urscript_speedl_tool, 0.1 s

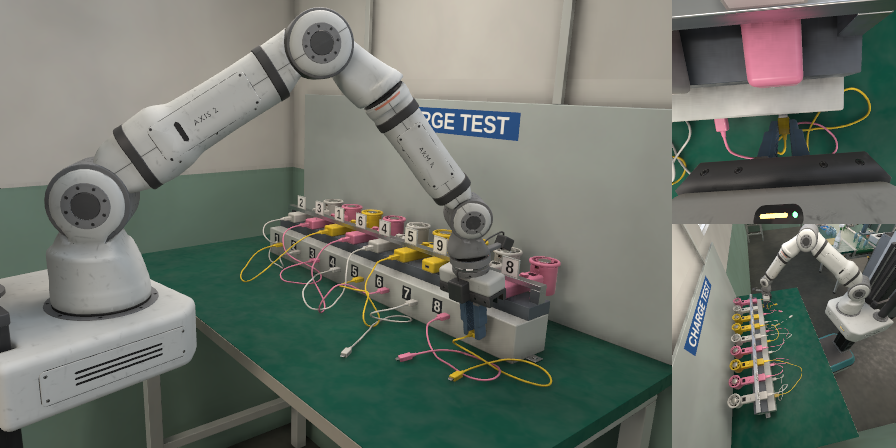R 263 422 959, 16 98 12, 61 -1 -79, 15. Base. Camera 472, 1 23 97, 100 -2 0

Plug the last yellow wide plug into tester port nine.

speedl(in_tool([0.024, 0.001, 0.006, 0.00, 0.00, 0.00]), a=5)
rq_move(254)
set_base([0.000, 0.000, 0.00])
